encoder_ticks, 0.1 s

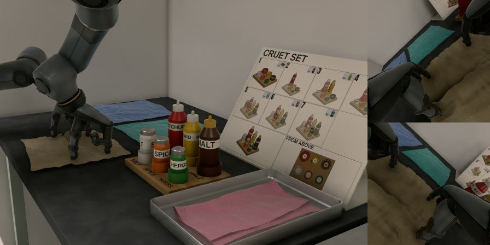R joints 75 45 -101 112 -145 62 -79, 432 -49 20, -8 -1 -100, 99 6 -8, 52, tips 17 0 123, 28 93 125, 6 44 75, -13 40 67. L joints -11 16 -32 119 -8 -73 30, 438 138 20, -8 2 -100, -99 7 8, 52, tips 16 0 124, 28 -93 125, 6 -44 75, -13 -40 67. Torso joints 708. Base. Camera 93 -1015 390, 51 81 -28, 85 -53 1
2902,2565,895,3317,398,2756,1145,52,17,0,123,28,93,125,6,44,75,-13,40,67,1917,2234,1684,3404,1953,1222,2388,52,16,0,124,28,-93,125,6,-44,75,-13,-40,67,708,0,0,2048

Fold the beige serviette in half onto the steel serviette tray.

2900,2564,895,3317,385,2757,1152,53,17,0,123,28,94,124,6,44,75,-13,40,66,1916,2235,1683,3400,1946,1233,2390,52,17,1,124,28,-94,124,6,-44,75,-13,-40,66,708,0,0,2048
